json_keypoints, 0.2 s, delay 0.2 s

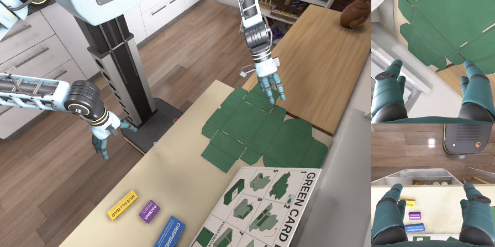R 332 -339 889, 0 0 -100, 0 100 0, 112, tips 19 -66 131, 19 66 131, -19 66 131, -19 -66 131. L 662 160 895, 61 -15 -78, -46 73 -50, 112, tips 19 66 131, 19 -66 131, -19 -66 131, -19 66 131. Base. Camera 718 -396 1443, -36 39 -85, 78 62 -5
{"right": {"points": [332.3, -339.1, 1009.4, 332.2, -404.8, 889.4, 331.9, -273.1, 889.5], "thumb": [18.6, -65.9, 131.1], "index": [18.6, 65.7, 131.2], "middle": [-18.6, 65.7, 131.2], "ring": [-18.6, -65.7, 131.2]}, "left": {"points": [589.3, 177.8, 988.3, 632.1, 208.7, 862.0, 692.8, 112.0, 927.5], "thumb": [18.6, 66.1, 131.1], "index": [18.6, -66.1, 131.1], "middle": [-18.6, -66.1, 131.1], "ring": [-18.6, 66.1, 131.0]}, "base": [0.0, 0.0, 0.000]}

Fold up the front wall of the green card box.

{"right": {"points": [332.3, -338.8, 1009.7, 332.2, -404.6, 889.6, 331.9, -272.9, 889.7]}, "left": {"points": [609.3, 248.7, 1006.4, 697.9, 289.7, 910.4, 690.7, 161.4, 939.5]}, "base": [-0.2, -0.2, 0.000]}
